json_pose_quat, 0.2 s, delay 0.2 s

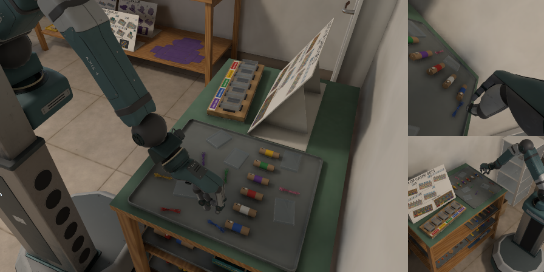R -53 -631 73, -11 -21 -97, -10 -97 22, 3, tips 15 34 124, 16 60 126, 6 44 74. Base. Camera -452 -772 694, 68 28 -68, 38 -93 0
{"arm": {"position": [-0.053, -0.631, 0.073], "rotation": [0.109, 0.991, -0.054, -0.051], "gripper": 0.003, "thumb": [0.015, 0.034, 0.124], "index": [0.016, 0.060, 0.126], "middle": [0.006, 0.044, 0.074]}, "base": [0.000, 0.000, 0.000]}

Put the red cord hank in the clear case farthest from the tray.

{"arm": {"position": [-0.052, -0.635, 0.074], "rotation": [0.127, 0.965, 0.107, -0.204], "gripper": 0.000, "thumb": [0.016, 0.040, 0.123], "index": [0.017, 0.053, 0.123], "middle": [0.006, 0.044, 0.073]}}
